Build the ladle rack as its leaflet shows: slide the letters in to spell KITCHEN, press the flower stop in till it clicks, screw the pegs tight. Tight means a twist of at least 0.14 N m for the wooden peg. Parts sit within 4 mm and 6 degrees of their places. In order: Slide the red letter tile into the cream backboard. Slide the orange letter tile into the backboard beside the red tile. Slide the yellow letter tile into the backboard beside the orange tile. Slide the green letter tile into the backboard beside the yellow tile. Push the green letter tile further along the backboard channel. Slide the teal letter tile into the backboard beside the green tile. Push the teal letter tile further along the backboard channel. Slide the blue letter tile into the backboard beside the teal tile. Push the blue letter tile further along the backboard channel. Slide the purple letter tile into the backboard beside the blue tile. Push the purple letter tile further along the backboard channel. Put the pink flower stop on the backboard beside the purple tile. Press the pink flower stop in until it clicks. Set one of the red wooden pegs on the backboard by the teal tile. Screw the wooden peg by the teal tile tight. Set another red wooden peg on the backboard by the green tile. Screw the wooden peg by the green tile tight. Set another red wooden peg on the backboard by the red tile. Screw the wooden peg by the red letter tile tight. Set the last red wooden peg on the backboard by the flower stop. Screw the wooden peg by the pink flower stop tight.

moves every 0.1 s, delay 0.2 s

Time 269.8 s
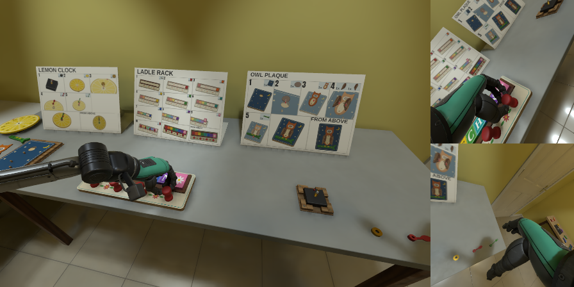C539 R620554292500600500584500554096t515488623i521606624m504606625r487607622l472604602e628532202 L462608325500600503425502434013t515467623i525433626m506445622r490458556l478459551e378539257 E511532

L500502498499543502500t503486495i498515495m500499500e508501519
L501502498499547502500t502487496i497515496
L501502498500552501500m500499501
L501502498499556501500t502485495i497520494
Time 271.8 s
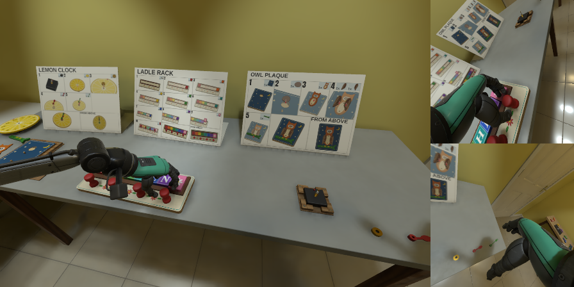C539 R620554292500600500584500554096t515488623i521606624m504606625r487607622l472604602e628532202 L461608324500600502426501433039t515480624i524426625m506426625r490458563l478460557e378539257 E511532

L500499501501455498500t500499500m500501500r500501502l501501502
L500499501501449498500t501492499i500503500m500504499r500501501e514508527
L501499501501444498500t500497500i500502500m500502500r500501501
L501499501501442499500t501499500i500507500m500507500
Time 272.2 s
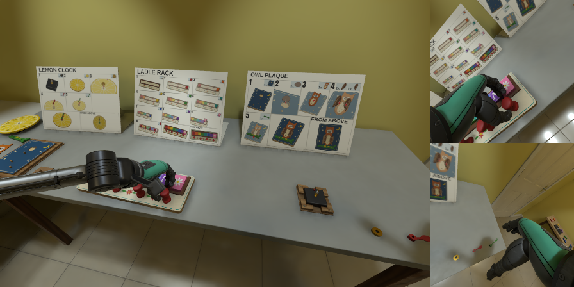C539 R620554292500600500584500554096t515488623i521606624m504606625r487607622l472604602e628532202 L461609324501600502480502402039t514480625i524426625m507427625r490460565l479461559e380541262 E511532

L501500500500451499500i500511500m500511500
L501499500500473500500t501492499i500502500m500502499
Lt502480495i499504498m499503497r500499498l500499498
Lt503470491i498506497m499505496r500500497l501500497
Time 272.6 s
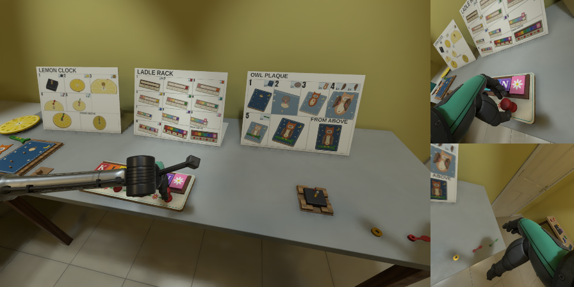C539 R619554292500600500584500554096t515488623i521606624m504606625r487607622l472604602e628532202 L461608325501600503542502409030t514480625i524435625m507436625r490460566l479461559e389547276 E511532

Lt503472490i498509497m499508496r500500497l501500497
Lt503477492i498514496m500509497r500500497l501499497
Li498516496r500500497l501499497
L499500501500516501500i498517495m500508498
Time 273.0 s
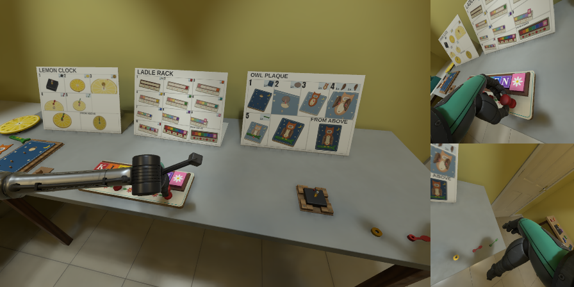C539 R620554292500600500584500554096t515488623i521606624m504606625r487607622l472604602e628532202 L461608325500600503543503410018t515468622i523432625m506438622r490460562l479461556e390547276 E511532

L499500500500539502500t502482494i499514496m500506499r500500497l500500498
L499501499500553502500t502484495i499512496m500504499l500500498
L499501498499557502500t502481494i498514496m500505498r500499497
L500501497499554502500t503478492i498516495m500507497l500499498
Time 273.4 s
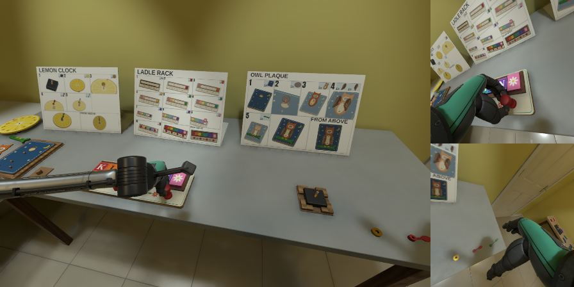C539 R620554292500600500584500554096t515488623i521606624m504606625r487607622l472604602e628532202 L461608325500600503500503400017t515468623i524433625m506439623r490460559l479460553e383543267 E511532

L500501498500547501500t503478492i498518495m500508497r500499498
L500501498500543500500
L501501498499541501500r500499499l500499499
L501501498499540501500
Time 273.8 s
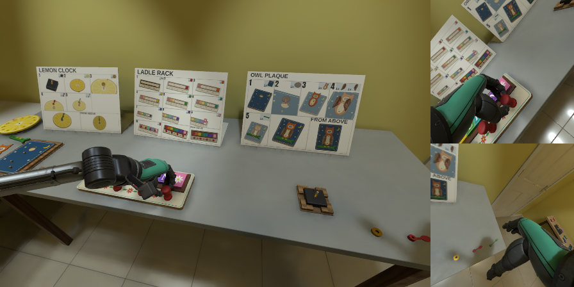C539 R620554292500600500584500554096t515488623i521606624m504606625r487607622l472604602e628532202 L461608324500600503437502423016t515468623i525433625m506440623r490459557l479459551e378539257 E511532

L501501499499539501500
L500502498500542501500t503477491r499499499
L501501498500546501500e512503525
L501501498499550501500
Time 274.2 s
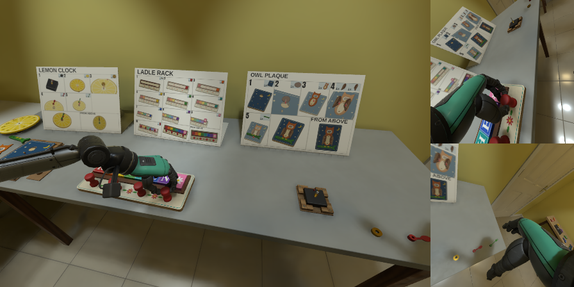C539 R620554292500600500584500554096t515488623i521606624m504606625r487607622l472604602e628532202 L461608324500600503405501469016t515468623i525433625m506440623r490458556l478458551e379540260 E511532

L501501498499555502500
L501502497499558502500
L501501497500559503500
L501501498500550503500t502486496i498510497m500504498e530504534
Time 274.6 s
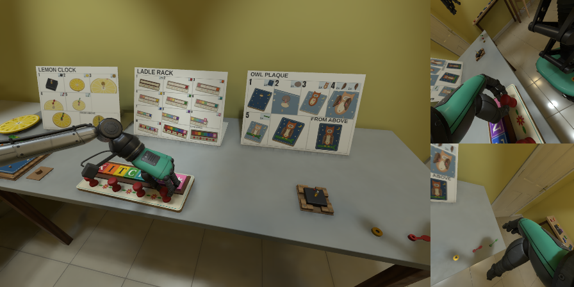C539 R620554292500600500584500554096t515488623i521606624m504606625r487607622l472604602e628532202 L462608324501600503409499542016t515468623i525434625m506440623r490457556l478458551e387542274 E511532

Lt501497500i500502500m500501500
L499501500500498501500t500501500i500499500m500499500
L498501500500469500500i500498500m500498500
L497501501500450499500t500501499i500498500m500497500
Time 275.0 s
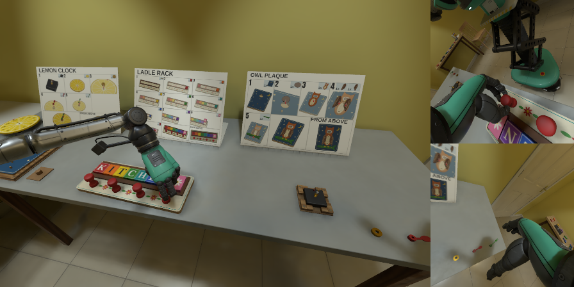C539 R619554292500600500584500554096t515488623i521606624m504606625r487607622l472604602e628532202 L462608324501600503433498574019t515470624i525433626m506440623r490457556l478458551e394544282 E511532

L497501501500442498500t501502500i500497500m500497500
L498500501501443498500t501509500i499493500m500491501r500501502l500501502
L499499501501446498500t500509501i499492500m500490502r500501504l500501503
L500498501501449498500i499496500r501503505l501502506
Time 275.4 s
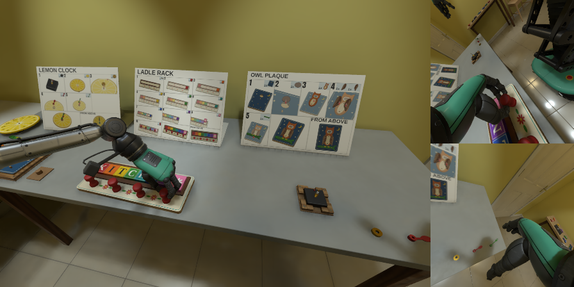C539 R620554292500600500584500554096t515488623i521606624m504606625r487607622l472604602e628532202 L461609324499600503401499511026t515473624i525429625m506435624r490458556l478459551e384542268 E511532

L500499500501453497500t500504501i499500500m501496501r500501506l500500504
L500499500501458497500l500500502
L500499500501460498500m500499500r500500504l500500502
L501498500501460498500i500501500m500499500
